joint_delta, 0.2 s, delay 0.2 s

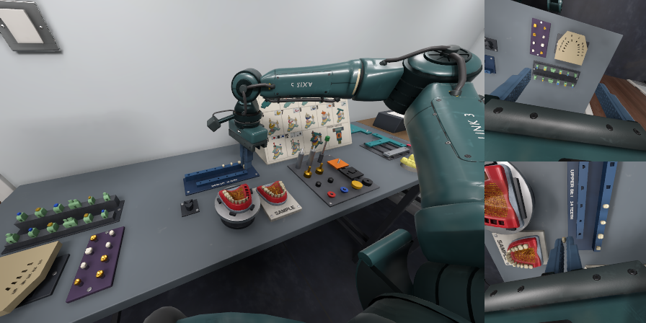R joints 122 42 -114 100 -67 85 -48, 458 -194 72, 0 1 -100, 98 18 0, 7. L joints -15 139 41 95 139 -98 34, 380 269 257, 0 0 -100, 0 100 0, 110. Torso joints 261. Base. Head -23 35. Camera 110 -34 346, 75 -32 -57, -39 -92 0

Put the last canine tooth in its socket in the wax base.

R544527581662545536311501 L500500500501500501500500
